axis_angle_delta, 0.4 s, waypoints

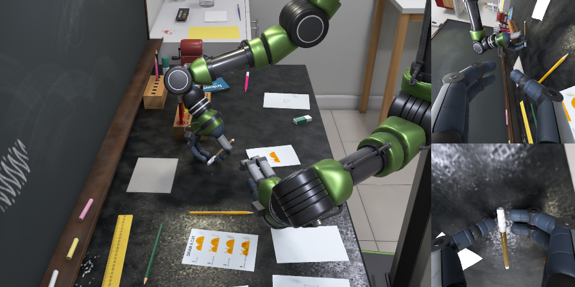R 499 -4 0, -9 4 -100, 92 -38 -10, 19, tips 0 -19 129, 12 17 130, -12 18 130. L 377 262 159, 46 -87 -15, -14 10 -99, 22, tips 0 20 146, 12 -19 147, -12 -18 146. Base. Camera 326 1044 734, 13 -83 -54, -99 -14 -2

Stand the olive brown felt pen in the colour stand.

right position: 0.0 0.0 -0.4; rotation: 0.20 -0.55 0.81 0.1; gripper: 2.1; thumb: 0.0 0.0 0.0; index: 0.0 0.2 0.2; middle: 0.0 0.1 0.2
left position: 0.0 0.0 0.0; gripper: 2.2; thumb: 0.0 -0.1 0.0; index: 0.0 0.0 0.0; middle: 0.0 0.0 0.0
base: 0.0 0.0 0.0
